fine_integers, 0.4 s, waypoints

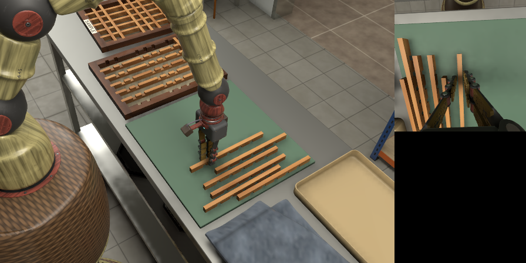R 475 -200 42, 1 -1 -100, 29 96 -1, 18. Base. Camera -196 -665 1056, 53 41 -74, 64 -77 3
47488,-19958,4206,4632,30971,-104,1814,0,0,0

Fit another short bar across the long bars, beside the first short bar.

47483,-19941,4207,4635,30976,-112,0,3,1,0
